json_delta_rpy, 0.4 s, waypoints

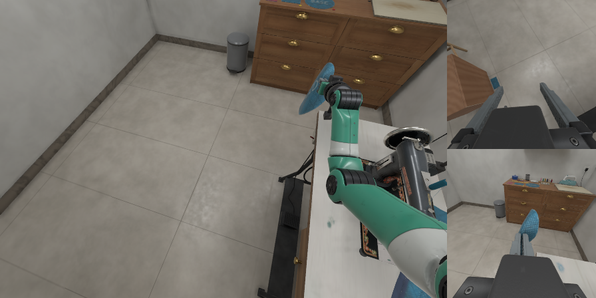R 332 -764 1022, 42 -79 -44, -88 -47 0, 3. L 238 200 618, 48 0 -88, 0 -100 0, 80. Base. Camera 243 -53 1511, 33 -41 -85, -77 -63 0

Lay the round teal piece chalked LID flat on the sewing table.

{"right": {"position": {"x": -0.4, "y": 0.3, "z": -0.9}, "rotation": {"roll": 0.1, "pitch": 0.2, "yaw": -0.1}, "grip": 0.06}, "left": {"position": {"x": 0.0, "y": 0.3, "z": 0.4}}, "base": {"forward": -48.0, "left": 121.8, "turn_left": 0.0}}
